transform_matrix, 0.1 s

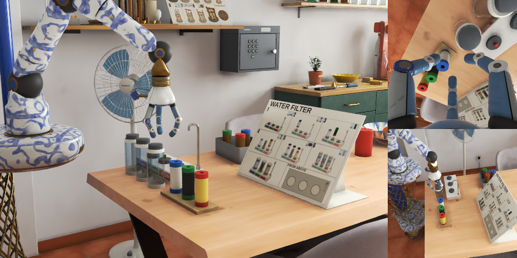R 520 -83 196, 0 0 -100, 71 70 0, 49, tips 0 -33 146, 28 16 146, -28 17 146. Base. Camera 673 -1594 519, -3 98 -20, 100 3 0
matrix: -0.704 0.710 0.001 0.520 0.710 0.704 -0.005 -0.083 -0.004 -0.003 -1.000 0.196; gripper: 0.049; thumb: 0.000 -0.033 0.146; index: 0.028 0.016 0.146; middle: -0.028 0.017 0.146
base: 0.000 0.000 0.000

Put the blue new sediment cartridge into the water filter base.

matrix: -0.705 0.710 0.000 0.521 0.710 0.705 -0.006 -0.081 -0.004 -0.004 -1.000 0.196; gripper: 0.050; index: 0.029 0.016 0.146
base: 0.004 -0.045 -0.001
